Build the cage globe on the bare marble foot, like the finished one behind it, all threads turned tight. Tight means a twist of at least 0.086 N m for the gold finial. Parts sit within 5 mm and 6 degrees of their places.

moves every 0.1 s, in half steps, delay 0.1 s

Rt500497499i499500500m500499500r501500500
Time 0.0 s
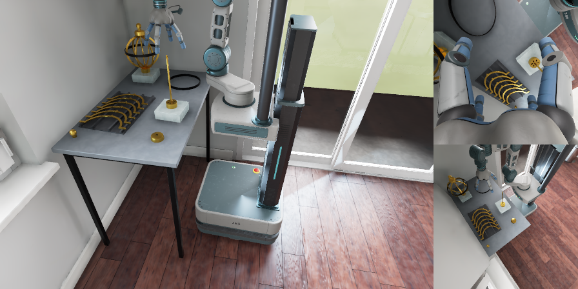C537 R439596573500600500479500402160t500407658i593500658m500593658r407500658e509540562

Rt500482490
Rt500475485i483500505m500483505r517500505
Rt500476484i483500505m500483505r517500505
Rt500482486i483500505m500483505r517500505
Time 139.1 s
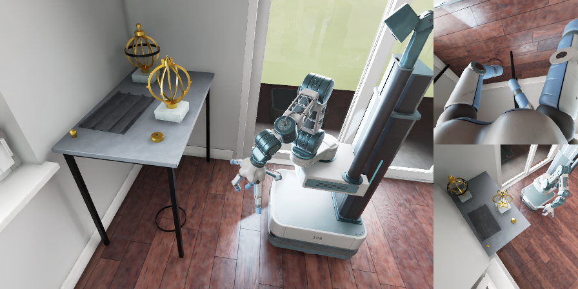C537 R530697437476597510410482461024t500479658i624500638m500521658r376500638e593604473

R500542500e500542500
R500542502e500542500
R502542500e500542500
R500540500e500542500
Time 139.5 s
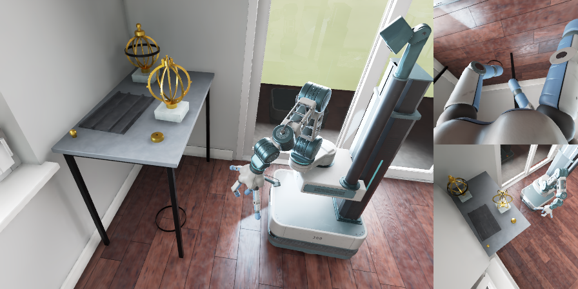C537 R530707437476597510410482461024t500479658i624500638m500521658r376500638e593615473

R500538500e502542502
R500532500e505542503
R500524500e502534502
R500518500e500522500
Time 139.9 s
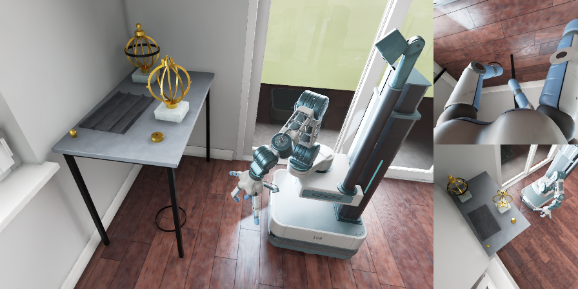C537 R530714437476597510410482461024t500479658i624500638m500521658r376500638e594622474

R500512500e500512500
hold
hold
hold
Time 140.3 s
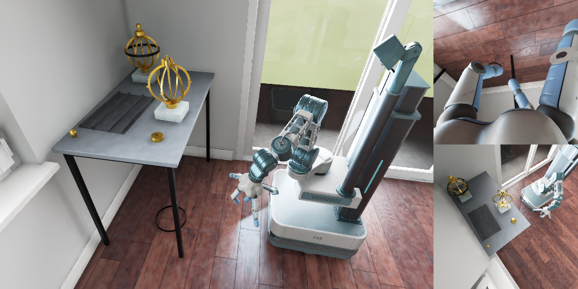C537 R530717437476597510410482461024t500479658i624500638m500521658r376500638e594625474

R500506502
R500516502e500514500
R500532500e500532500
R500546500e500544498
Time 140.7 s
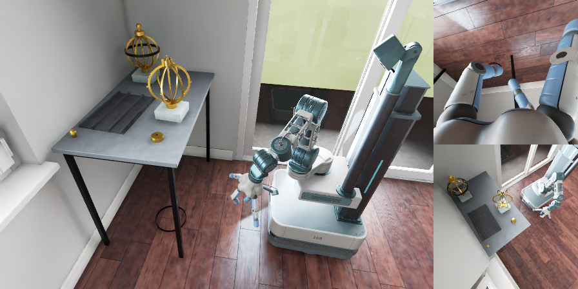C537 R530718437476597510410482461024t500479658i624500638m500521658r376500638e594626474

R500554500e497546496
R500552500e498544498
R500544500e498542500
R500540500e500542500
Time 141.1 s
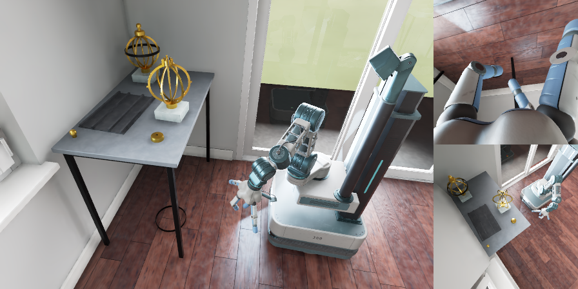C537 R530729437476597510410482461024t500479658i624500638m500521658r376500638e593636473

R500540500e500542500
R500540500e500542500
R500540500e500542502
R500532500e503542504
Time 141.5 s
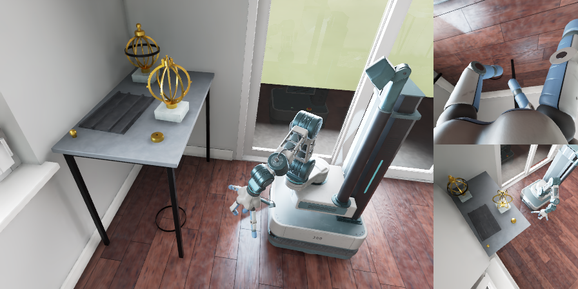C537 R530738437476597510410482461024t500479658i624500638m500521658r376500638e594645473

R500518500e505528503
R500504500
hold
hold
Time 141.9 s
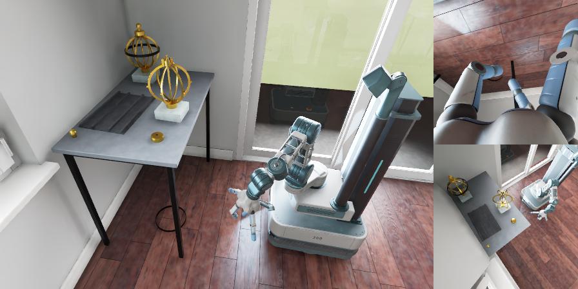C537 R530742437476597510410482461024t500479658i624500638m500521658r376500638e594650474

hold
hold
R496512511
R491524522
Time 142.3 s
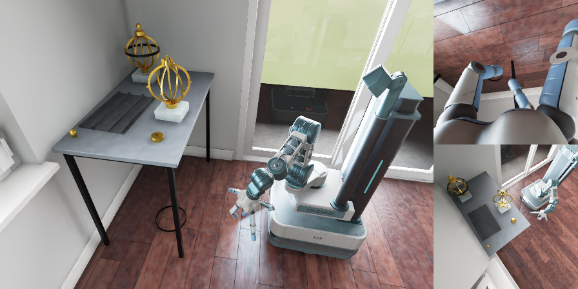C537 R530742437476597510410482461024t500479658i624500638m500521658r376500638e594650474

R483540535
R477554546498502498500
R469572560497506496500
R464588567497510496500
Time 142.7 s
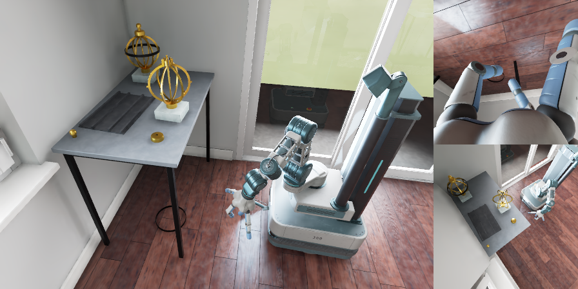C537 R526752445477597510409482462024t500479658i624500638m500521658r376500638e590651475

R459598571495512495500
R456602576493514495500
R456604578493516493500
R456604576493518493500
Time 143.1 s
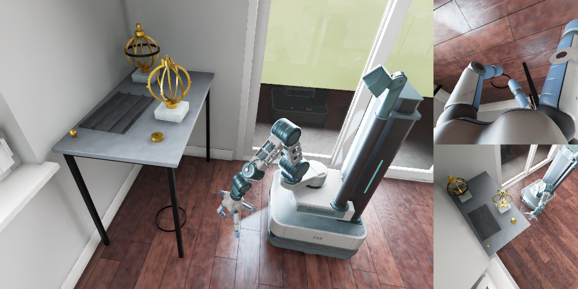C537 R517773460482598509405485471024t500479658i624500638m500521658r376500638e575655476

R454604576493518493500
R454606576493518493500
R456606578493518493500
R460604579493518493500
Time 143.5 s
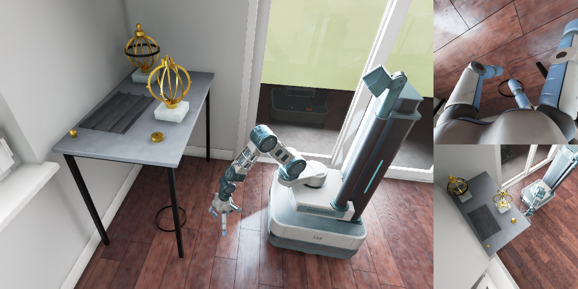C537 R506798478490599506401491487024t500479658i624500638m500521658r376500638e549672483

R460604581495516493500
R462606579495516493500
R464606579495516495500
R468602576493514495500
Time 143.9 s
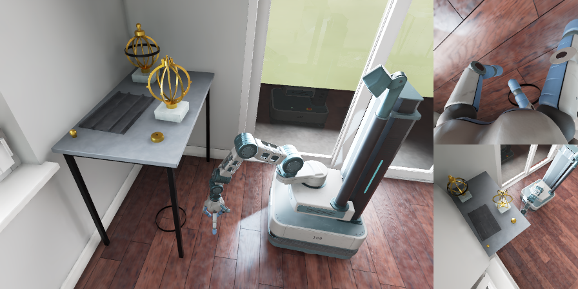C537 R499818493497600503400497498024t500479658i624500638m500521658r376500638e537686492

R474592567495512497500
R482580554496510499500
R487566534498506498500
R493550521
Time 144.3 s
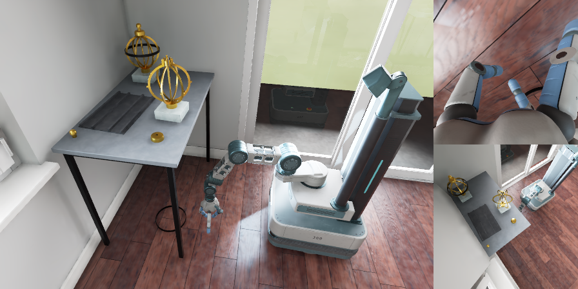C537 R494838506501600500400501507024t500479658i624500638m500521658r376500638e529710506

R495528507
R498508502500502502500
hold
hold
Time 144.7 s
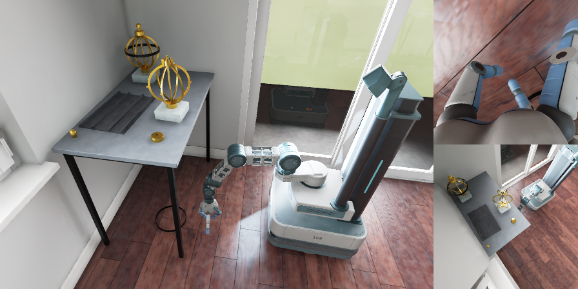C537 R493842507500600500400500508024t500479658i624500638m500521658r376500638e529714507

hold
B504500500
B515500500
B530500500
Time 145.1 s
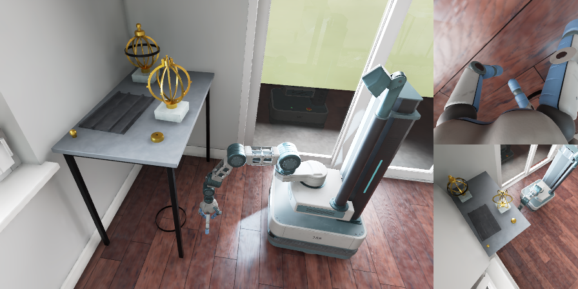C537 R491842507500600500400500507024t500479658i624500638m500521658r376500638e526714507

B543500500
B551500500
B554500500
B552500500
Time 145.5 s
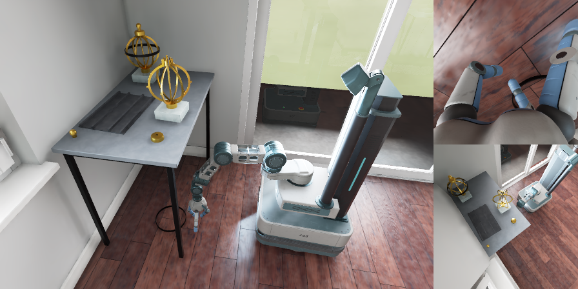C537 R470842512500600500400500507024t500479658i624500638m500521658r376500638e505714511

B544500500
R500500500 B532500500
B518500500
hold
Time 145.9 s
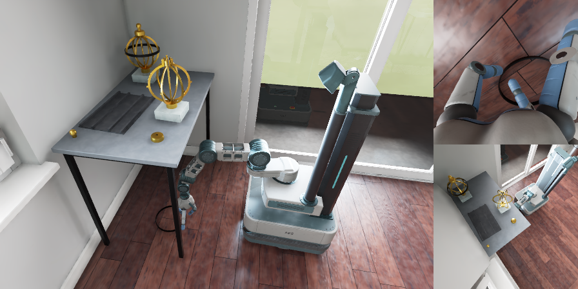C537 R456842514500600500400500507024t500479658i624500638m500521658r376500638e492714514

hold
hold
hold
R500516500
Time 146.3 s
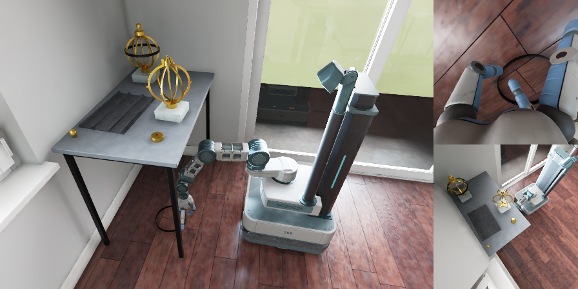C537 R455842515500600500400500507024t500479658i624500638m500521658r376500638e491714514

R500534498
R502548498
R501550496
R502548498
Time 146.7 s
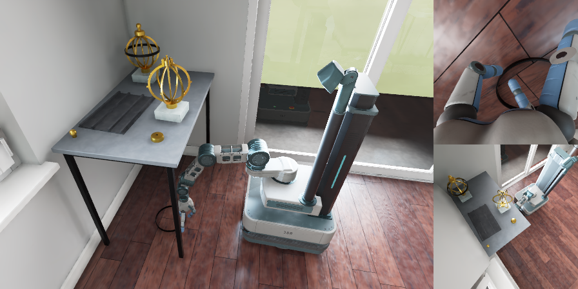C537 R455849514500600500400500507024t500479658i624500638m500521658r376500638e491720514

R500536500
R500520500
hold
hold
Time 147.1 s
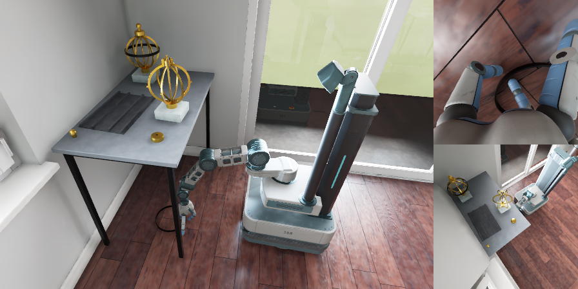C537 R455855514500600500400500507023t500479658i624500638m500521657r376500638e492728514

Rt500505500m500495500
hold
Rt500506500m500495500
Rt500506499m500495500
Rt500507499m500495500
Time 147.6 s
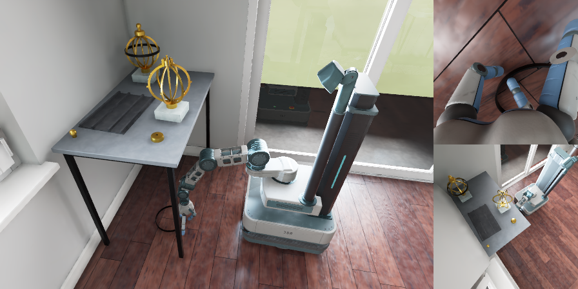C537 R456855514501600500400501507016t500481658i624500638m500517658r376500638e492728514

Rt500506499m500495500
Rt500505500m500495500
Rt500505500m500495500
Rt500505500m500495500
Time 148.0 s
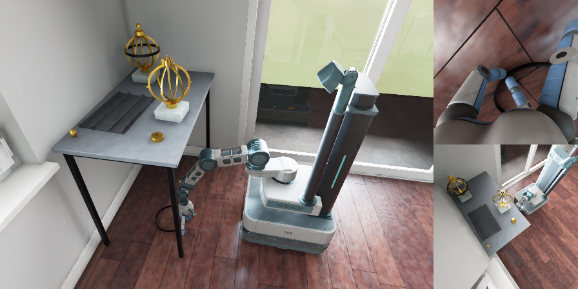C537 R455855514499600500400499507003t500490658i624500638m500512658r376500638e492728514

Rt500505500m500494500
Rt500509494i498500501m500484490r501500501
Rt500518487i495500504m500471478r503500503
Rt500525480i493500506m500461466r506500505
